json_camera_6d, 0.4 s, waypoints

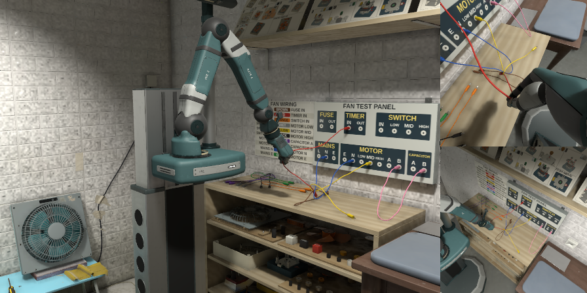R 259 61 1627, 5 61 79, 62 60 -51, 0, tips 11 43 124, 17 50 125, 7 45 63. Base. Camera 457, -1 -99 -14
{"arm": {"position": [0.259, 0.061, 1.627], "rotation": [0.785, -0.513, 0.348, 0.618, 0.601, -0.507], "gripper": 0.000, "thumb": [0.011, 0.043, 0.124], "index": [0.017, 0.050, 0.125], "middle": [0.007, 0.045, 0.063]}, "base": [0.000, 0.000, 0.000]}

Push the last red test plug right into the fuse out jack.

{"arm": {"position": [0.242, 0.036, 1.704], "rotation": [0.670, -0.604, 0.431, 0.742, 0.557, -0.372], "gripper": 0.000, "thumb": [0.018, 0.072, 0.110], "index": [0.023, 0.022, 0.110], "middle": [0.007, 0.045, 0.063]}, "base": [0.000, 0.000, 0.000]}
